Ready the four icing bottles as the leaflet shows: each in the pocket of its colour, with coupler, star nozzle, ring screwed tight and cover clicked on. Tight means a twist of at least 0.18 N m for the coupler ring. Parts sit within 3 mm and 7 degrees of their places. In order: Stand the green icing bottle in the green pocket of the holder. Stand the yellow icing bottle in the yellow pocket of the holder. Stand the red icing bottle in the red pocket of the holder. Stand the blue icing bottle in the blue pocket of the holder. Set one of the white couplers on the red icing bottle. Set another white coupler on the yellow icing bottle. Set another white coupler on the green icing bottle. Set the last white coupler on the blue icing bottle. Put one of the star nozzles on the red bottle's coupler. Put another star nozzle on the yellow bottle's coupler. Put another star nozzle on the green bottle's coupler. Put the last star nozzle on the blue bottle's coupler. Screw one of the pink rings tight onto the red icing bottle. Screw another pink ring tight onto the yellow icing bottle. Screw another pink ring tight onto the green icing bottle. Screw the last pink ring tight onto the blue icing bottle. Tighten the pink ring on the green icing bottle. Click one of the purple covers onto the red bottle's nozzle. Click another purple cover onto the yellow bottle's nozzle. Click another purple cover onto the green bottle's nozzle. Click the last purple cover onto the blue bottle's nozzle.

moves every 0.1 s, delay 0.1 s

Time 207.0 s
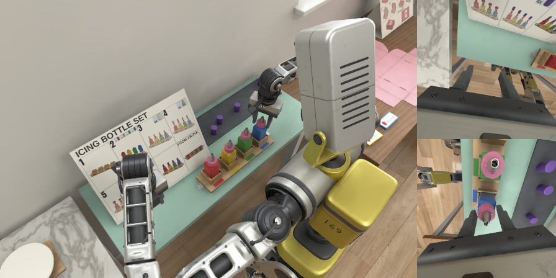C552 R550708431500600500412500548044e613651467 L460691336500600500574500567057e475657269

R500497500500454500500e501497500
R500499500500443500500
R500500500500440500500
R500500500500440500500
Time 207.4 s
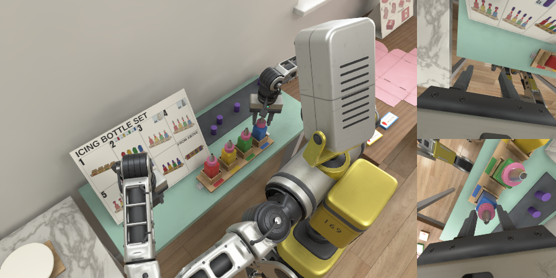C552 R550707431500600500400500493044e613651467 L460690336499600500574500567057e475657269

R500500500500441500500
R500500500500441500500e500500500
R500500500500440500500
R500500500500440500500
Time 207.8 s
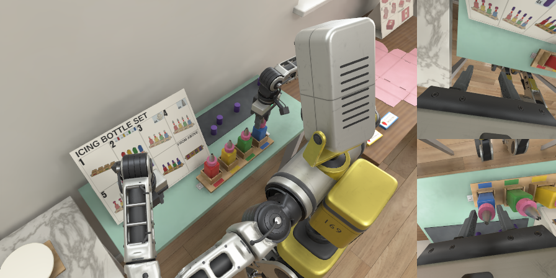C552 R550707431500600500443500418044e613652467 L460690336500600500574500567057e475657269

R500500500500441500500
R500500500500441500500
R500500500500440500500
R500501500500440500500e500501500
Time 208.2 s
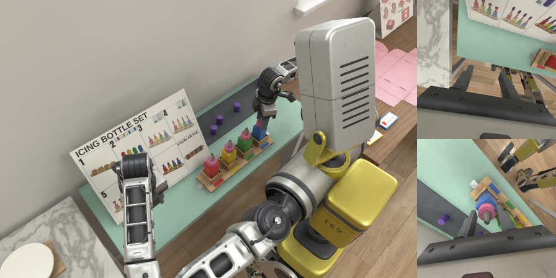C552 R550707431500600500527500404044e613654467 L460690336500600500574500567057e475657269

R500500500500441500500
R500500500500441500500
R500500500500440500500
R500500500500440500500e500502500
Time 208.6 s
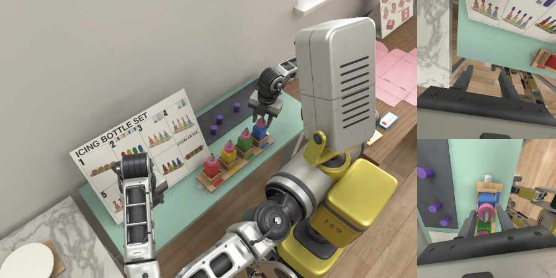C552 R550707431500600500592500461044e613655467 L460691336500600500574500567057e475657269

R500500500500441500500
R500500500500441500500
R500500500500440500500e500501500
R500501500500440499500
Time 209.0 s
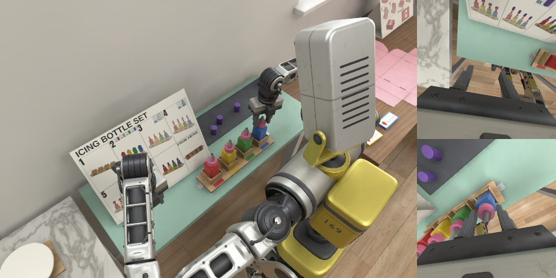C552 R550707431500600500588500547044e613656467 L460691336500600500574500567057e475657269

R500501500500445499486
R500500500500465500500
hold
R500500500500498500493
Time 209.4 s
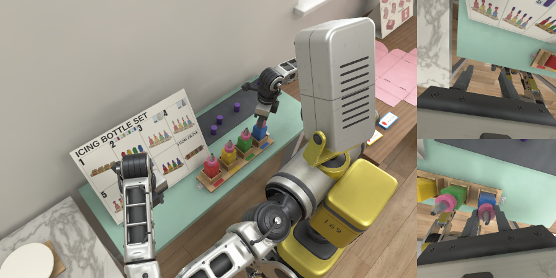C552 R550707431500600500534500594034e612657467 L460691336500600500574500567057e475657269

R500500500500504500500
R500500500500525500504
R500500500500548500500e501495500
R499500500500558500500
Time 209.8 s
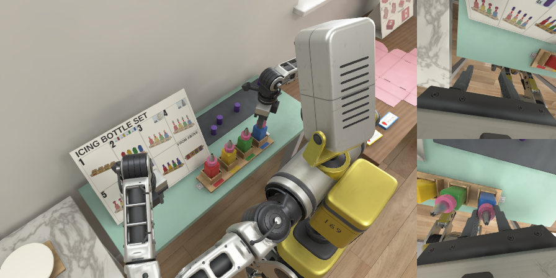C552 R551707431500600500546500589034e612657467 L460691336500600500574500567057e475657269

R500500500500560500500
R500500500500560501500
R500500500500560501500e501496499
R500500500500560500500
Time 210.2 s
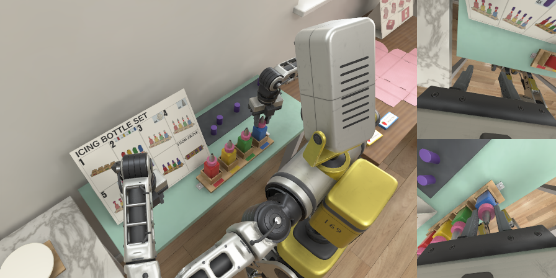C552 R550707431500600500598500521034e613656467 L460691336500600500574500567057e475657269

R500500500500560500500
R500500500501560500500
R500500500501560500500e500496500
R500500500500560500500
